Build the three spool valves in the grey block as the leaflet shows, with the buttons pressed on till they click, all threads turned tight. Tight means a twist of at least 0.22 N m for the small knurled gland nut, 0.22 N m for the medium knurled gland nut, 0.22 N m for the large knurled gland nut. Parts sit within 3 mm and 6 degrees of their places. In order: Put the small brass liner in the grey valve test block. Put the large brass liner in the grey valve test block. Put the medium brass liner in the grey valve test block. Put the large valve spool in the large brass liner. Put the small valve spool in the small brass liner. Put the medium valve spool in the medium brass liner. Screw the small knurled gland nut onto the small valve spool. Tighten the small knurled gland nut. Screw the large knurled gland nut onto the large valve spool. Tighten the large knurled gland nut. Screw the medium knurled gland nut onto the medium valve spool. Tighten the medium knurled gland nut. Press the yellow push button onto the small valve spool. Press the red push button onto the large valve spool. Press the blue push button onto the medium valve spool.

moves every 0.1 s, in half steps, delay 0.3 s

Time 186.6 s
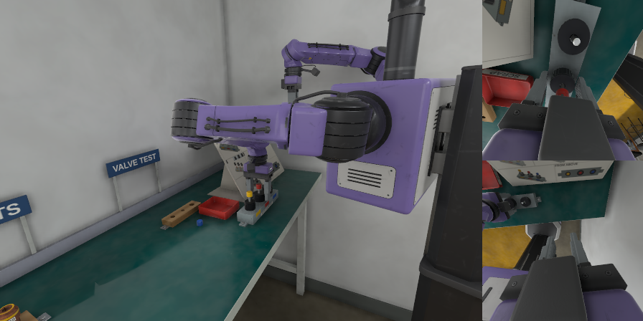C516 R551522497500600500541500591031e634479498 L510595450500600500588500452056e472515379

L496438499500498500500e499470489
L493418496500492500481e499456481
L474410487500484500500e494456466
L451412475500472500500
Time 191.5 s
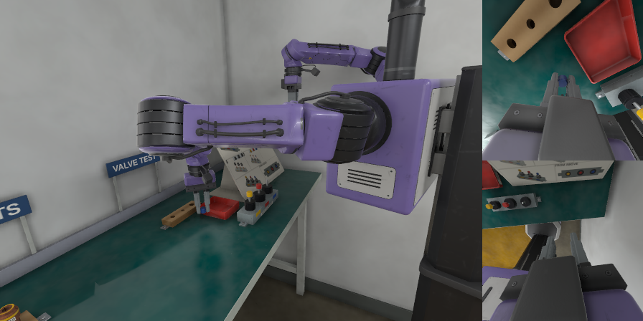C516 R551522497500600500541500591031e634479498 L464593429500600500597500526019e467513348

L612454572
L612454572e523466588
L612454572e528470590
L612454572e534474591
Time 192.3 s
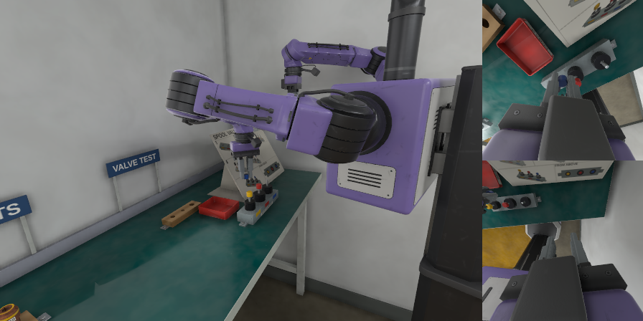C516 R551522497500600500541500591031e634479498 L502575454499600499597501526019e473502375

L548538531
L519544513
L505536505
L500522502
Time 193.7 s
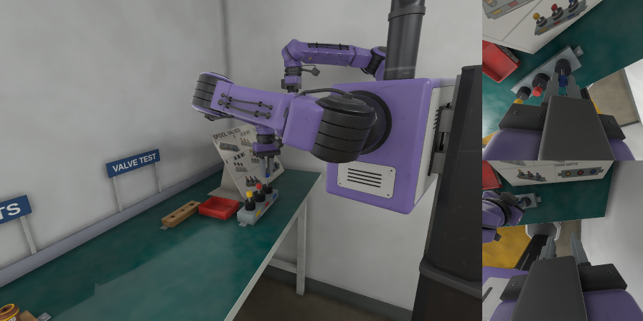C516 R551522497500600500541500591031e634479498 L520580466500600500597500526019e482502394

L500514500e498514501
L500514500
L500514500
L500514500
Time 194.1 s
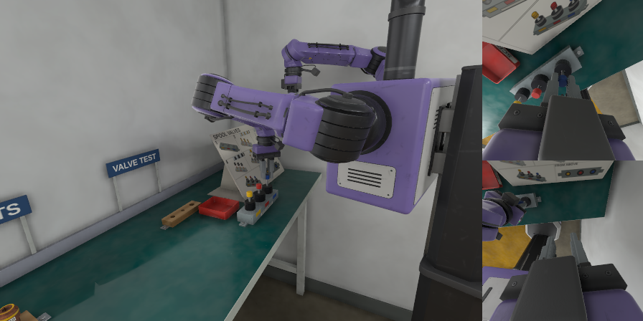C516 R551522497500600500541500591031e634479498 L520582466500600500597500526019e482503395

L500514498
L500516498
L500520498
L500522500
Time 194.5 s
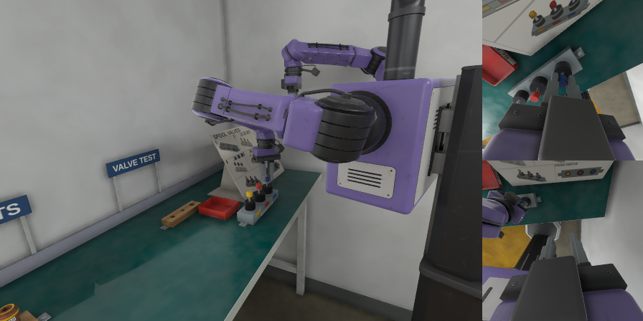C516 R551522497500600500541500591031e634479498 L520584466500600500597500526019e482505395

L498522500
hold
L499520498
hold
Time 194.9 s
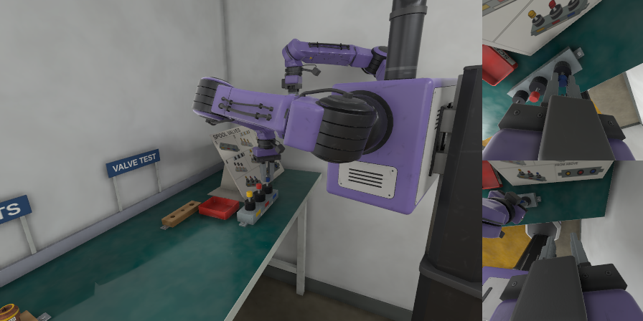C516 R551522496500600500541500591031e634479498 L520585466499600501597500526019e482505395

L498502501500500500500
hold
hold
hold
hold
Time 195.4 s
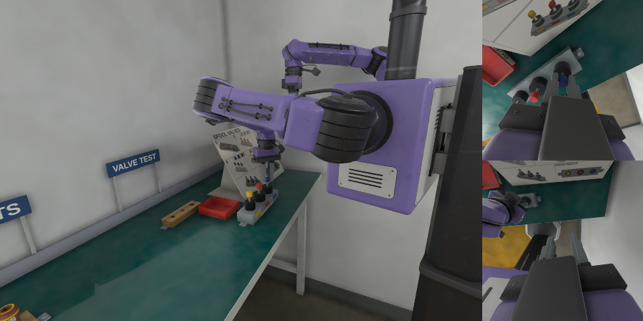C516 R551522497500600500541500591031e634479498 L520585466499600501597500526019e482505395

L500500500500500500500
hold
hold
hold
L500500500500500500534
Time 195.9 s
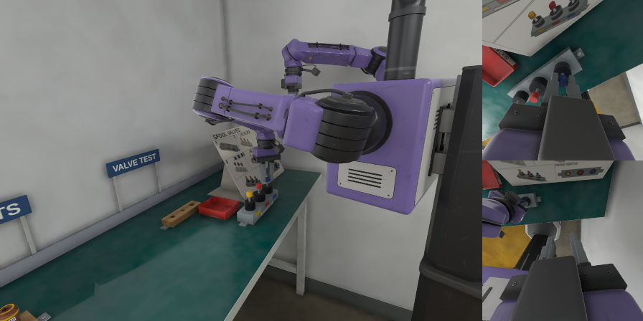C516 R551522497500600500541500591031e634479498 L520585466500600501597500526019e482504395

hold
hold
hold
L500502500
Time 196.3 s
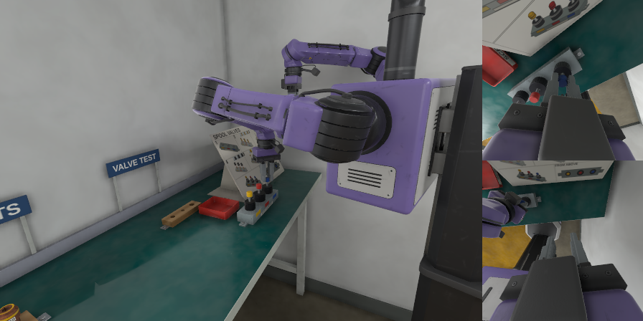C516 R551522497500600500541500591031e634479498 L520585467500600500597500526020e482504395

L500526498
L501556496
L499564496e498538508
L500550498500500500476
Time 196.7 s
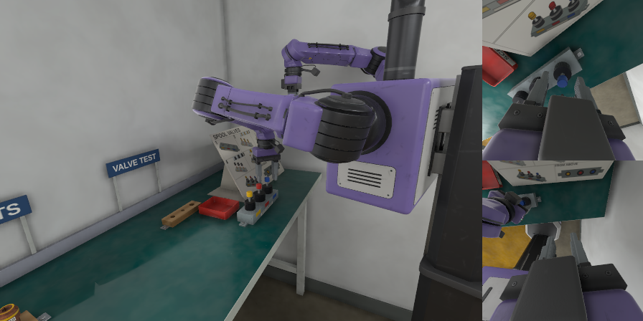C516 R551522497500600500541500591031e634479498 L520585467500600500597500526053e482504395

L500528500
hold
hold
L498512500498502500500
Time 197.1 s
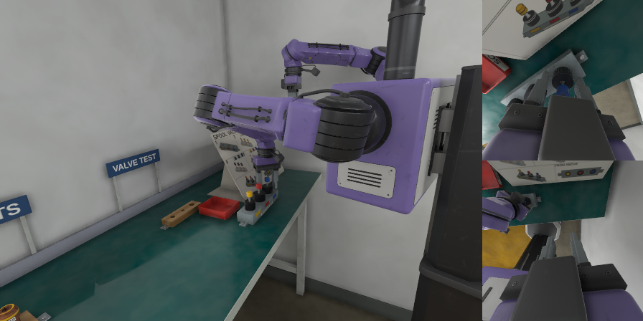C516 R551522497500600500541500591031e634479498 L520594466500600500597500526040e482509397

L498512500498534500500
L498512500498578500500e495526497
L498512500500614500500e491536494
L498510500500626500500e490540491
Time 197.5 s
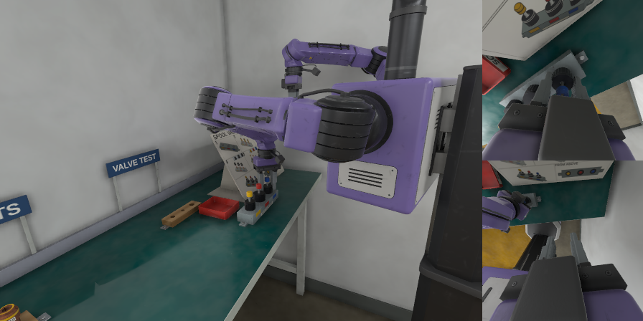C516 R551522497500600500541500591031e634479498 L520594466500600501597500526040e482510397

L498506500500596500500e493530494
L500504500500556500500
L500504500
hold
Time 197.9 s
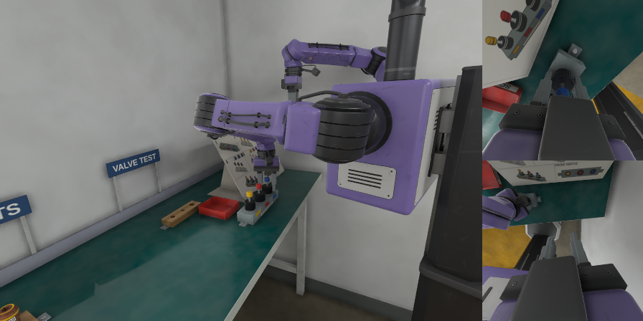C516 R551522497500600500541500591031e634479498 L520595466500600500596500472041e481514396

hold
L500500500500500500500
hold
hold
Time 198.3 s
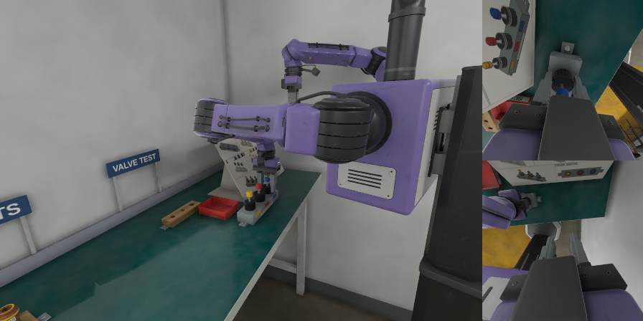C516 R551522497500600500541500591031e634479498 L520595466500600500587500451040e481516395

hold
L500500500500500500512
hold
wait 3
L500494500
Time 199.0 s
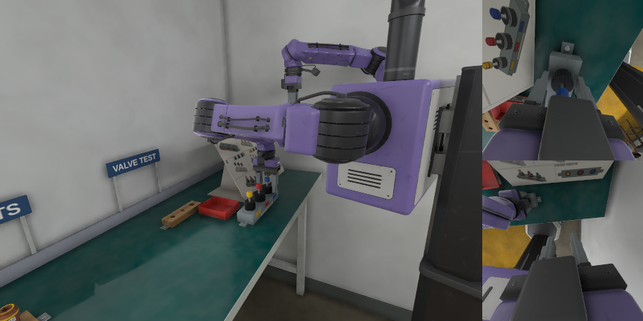C516 R551522497500600500541500591031e634479498 L520595466500600500587500451052e481516395

L500486500500502500500
L500472500
L500458498
L499436496e495470488
L497414489
L494396474
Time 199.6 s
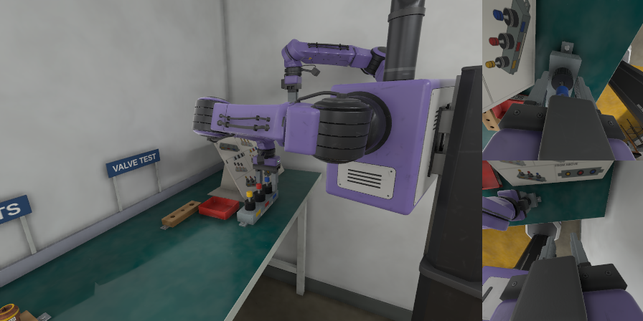C516 R551522497500600500541500591031e634479498 L520593466500600500587500450052e481515395

L489388454e482432448
L485394436e478440434
L482410425e476452426
L485432430
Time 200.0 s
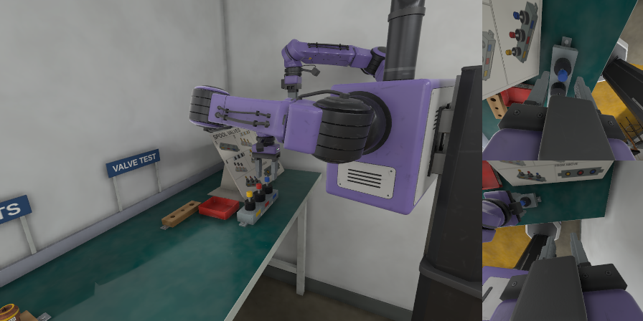C516 R551522497500600500541500591031e634479498 L519579464500600501587500450052e480507392

L488454443
L492474465
hold
L498498493
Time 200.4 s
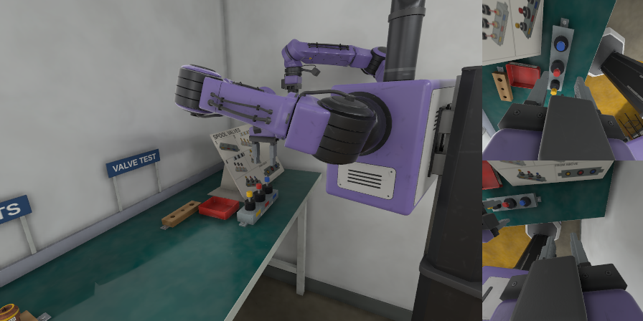C516 R551522497500600500541500591031e634479498 L517563453500600501587501450052e476498380

hold
hold
L500500500
hold
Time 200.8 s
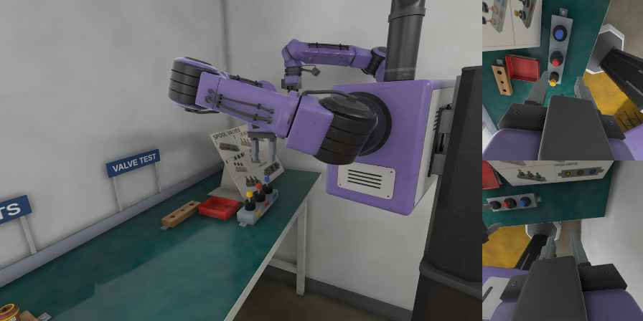C516 R551522497500600500541500591031e634479498 L516560448500600500587500450052e475496375

hold
hold
hold
hold
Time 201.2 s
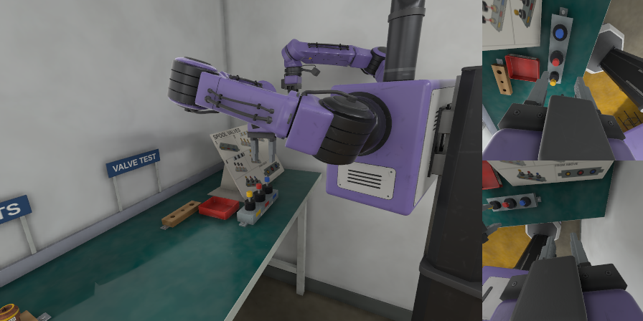C516 R551522497500600500541500591031e634479498 L515560448500600500587500450052e475496375

hold
hold
hold
hold
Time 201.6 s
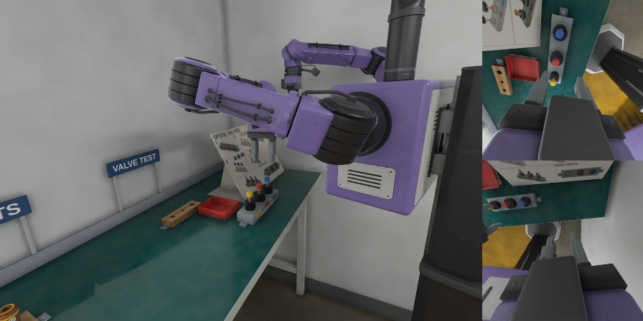C516 R551522497500600500541500591031e634479498 L515560448500600500587500450052e475496375

done
